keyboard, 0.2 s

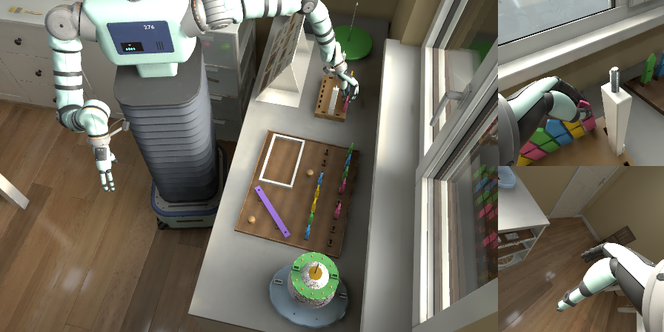R -456 1111 652, 0 100 0, 3 0 -100, 81, tips 13 -10 103, 18 89 104, 3 90 105. L 359 1302 1101, -9 87 -49, -97 4 26, 2, tips 13 -32 105, 18 -47 105, 3 -47 105. Base. Camera 1405, -2 85 52, 100 3 0

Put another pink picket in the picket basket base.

L> f5 x2
